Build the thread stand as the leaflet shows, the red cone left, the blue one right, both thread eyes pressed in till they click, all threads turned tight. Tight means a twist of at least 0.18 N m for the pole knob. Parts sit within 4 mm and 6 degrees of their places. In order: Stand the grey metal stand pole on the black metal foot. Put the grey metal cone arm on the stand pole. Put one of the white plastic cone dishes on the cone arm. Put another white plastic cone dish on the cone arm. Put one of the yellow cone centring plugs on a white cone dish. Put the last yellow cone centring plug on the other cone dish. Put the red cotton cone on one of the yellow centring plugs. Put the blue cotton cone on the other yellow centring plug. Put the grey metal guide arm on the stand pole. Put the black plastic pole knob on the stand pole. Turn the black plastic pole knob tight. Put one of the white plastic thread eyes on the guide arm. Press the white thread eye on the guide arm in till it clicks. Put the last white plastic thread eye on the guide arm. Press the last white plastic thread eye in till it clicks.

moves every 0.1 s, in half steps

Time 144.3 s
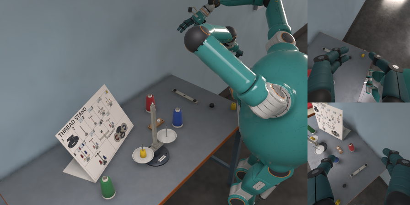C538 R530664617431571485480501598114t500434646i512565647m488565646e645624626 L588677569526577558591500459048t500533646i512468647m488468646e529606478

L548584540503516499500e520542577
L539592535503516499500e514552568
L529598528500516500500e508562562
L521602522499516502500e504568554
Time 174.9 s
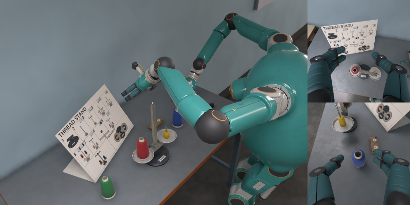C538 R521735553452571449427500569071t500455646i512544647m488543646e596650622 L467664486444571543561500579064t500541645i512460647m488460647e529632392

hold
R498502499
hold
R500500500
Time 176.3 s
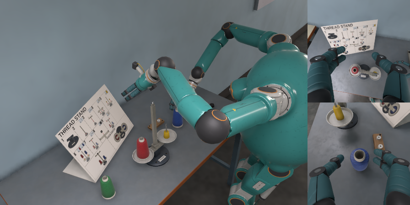C538 R518747550452571449427500569071t500455646i512544647m488543646e593663619 L467664486444571543561500579064t500541645i512460647m488460647e529632392

R500524500
R500514500
hold
hold
R500502500
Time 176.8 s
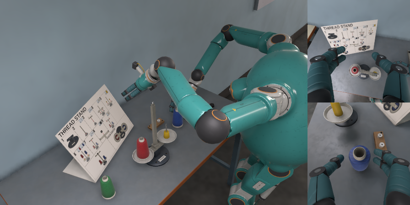C538 R518750549451571449427500569071t500455646i512544647m488543646e593665619 L467664486444571543561500579064t500541645i512460647m488460647e529632392

hold
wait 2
Rt500505500i500495500m500495500
hold
Ri500495500m500495500
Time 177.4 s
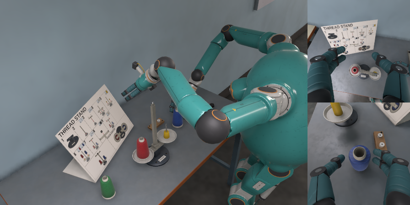C538 R518751549451571449427500569065t500458646i512541647m488540646e593665619 L467664486444571543561500579064t500541645i512460647m488460647e529632392

Rt500505500i500495500m500495500
Rt500505500i500495500m500495500
Rt500505500i500495500m500495500
Rt500505500i500495500m500495500
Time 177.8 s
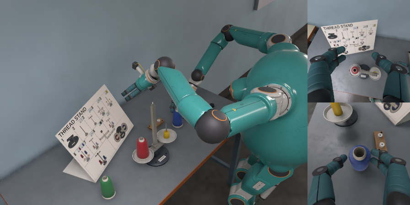C538 R518751549451571449427500569055t500463646i512535647m488535646e593665619 L467664486444571543561500579064t500541645i512460647m488460647e529632392

Rt500505500i500495500m500495500
Rt500505500i500495500m500495500
Rt500505500i500495500m500501500
Rt500506500i500495500m500501500
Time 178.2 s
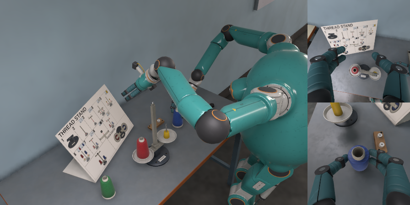C538 R518751550451571449427500569046t500468646i512531647m488532647e593665619 L467664486444571543561500579064t500541645i512460647m488460647e529632392

Rt500503500i500499500
Rt500505499i500496499m500495500
Rt500509497i500491498m500491499
Rt500513496i500487497m500488498
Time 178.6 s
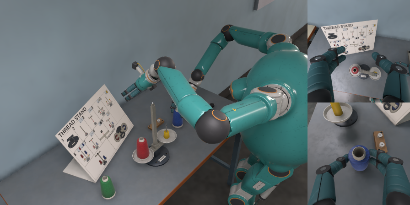C538 R518751550451571449427500569043t500471646i512530647m488532647e593665619 L467664486444571543561500579064t500541645i512460647m488460647e529632392

hold
Rt500513496i500487497m500488497
hold
Ri500488497m500489498
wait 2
R500482500
R500464500
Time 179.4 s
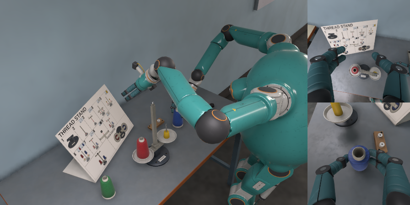C538 R518750549452571449427500569042t500471645i512529647m488531647e593665619 L467664486444571543561500579064t500541645i512460647m488460647e529632392

R498438499e507456507
R499422497500502500500e509446508
R496406492500506500500e513446509
R494402481500508500500e511454505
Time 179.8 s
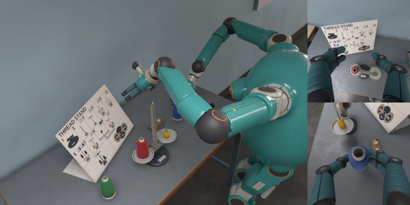C538 R518734549450571450429500570042t500471645i512529646m488531647e596655621 L467664486444571543561500579064t500541645i512460647m488460647e529632392

R486400468500510500500e501460498
R481406457498512499500e488464489
R475416444498512499500e470472480
R468424434499512502500e456476469
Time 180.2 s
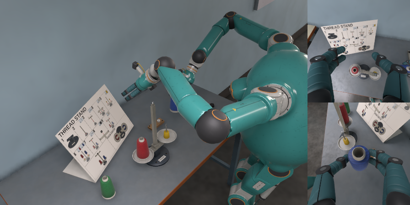C538 R514713541446571454435500576042t500471645i512529646m488531647e593647619 L467664486444571543561500579064t500541645i512460647m488460647e529632392

R464438422500510500500
R460446417500510500500
R459460411499512502500
R458474410499512502500e431500428
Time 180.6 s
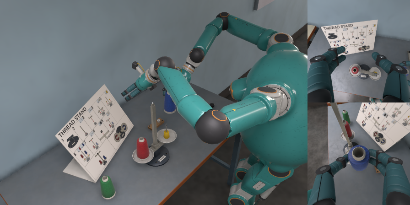C538 R506702523443571459442500581042t500471645i512529646m488531647e580645608 L467664486444571543561500579064t500541645i512460647m488460647e529632392

R458486410500512500500e434500420
R462496415500510500500e441506420
R472512435500506500500e457516439
R481518460e475518463
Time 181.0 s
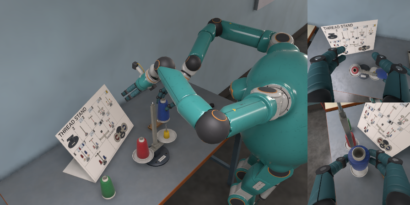C538 R498702505440571463447500585042t500471645i512529646m488531647e567646592 L467664486444571543561500579064t500541645i512460647m488460647e529632392

R491512484e490510483
R498504496
hold
hold
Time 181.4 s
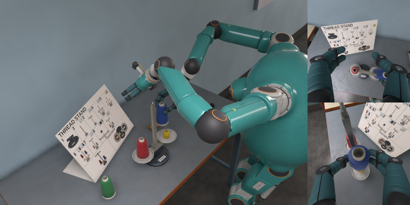C538 R497703503440571463448500585042t500471645i512529646m488531647e566647590 L467664486444571543561500579064t500541645i512460647m488460647e529632392

hold
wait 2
R516504511
R530510520503500499500
R525516517
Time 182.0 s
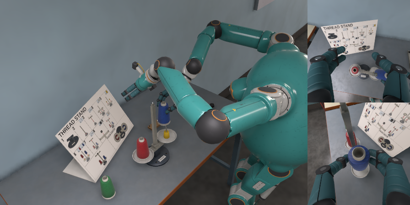C538 R500704505440571463447500585042t500471645i512529646m488531647e568648593 L467664486444571543561500579064t500541645i512460647m488460647e529632392

R513522509
R505528503
R502528501
R500534500e495520497
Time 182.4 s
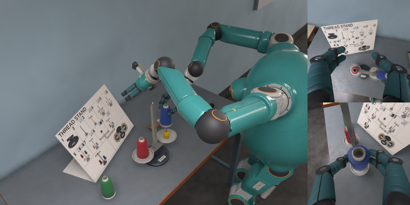C538 R501710507440571464448499585042t500471645i512529646m488531647e568652594 L467664486444571543561500579064t500541645i512460647m488460647e529632392

R501542498e496524495
R500544500e498530496
R500542500e499530497
R502544501
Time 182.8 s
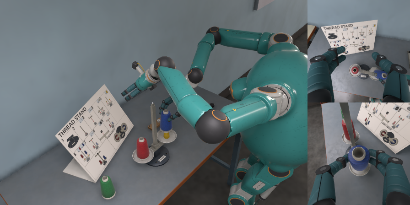C538 R501719507440571464448499585042t500471645i512529646m488531647e567658593 L467664486444571543561500579064t500541645i512460647m488460647e529632392

R502544501
R500542500
R500540500
R500530500
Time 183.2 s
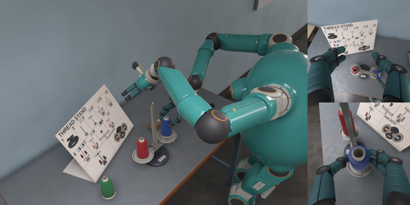C538 R501727507440571464448499585042t500471645i512529646m488531647e568665593 L467664486444571543561500579064t500541645i512460647m488460647e529632392

R500520500e499510497
R500516500
R500512500
R502508501
